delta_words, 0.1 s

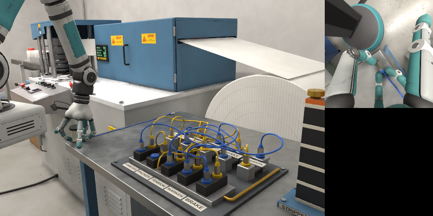R -346 383 989, -20 97 -17, 74 26 62, 31, tips 0 -23 132, 109 -35 132, 14 19 132, -14 19 133, -112 -36 130. Base. Camera 1189, -1 26 97, 100 3 0

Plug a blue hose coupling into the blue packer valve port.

R right 0 close 8t500504500i503499497m497498500r503496500l499499499 B500500500
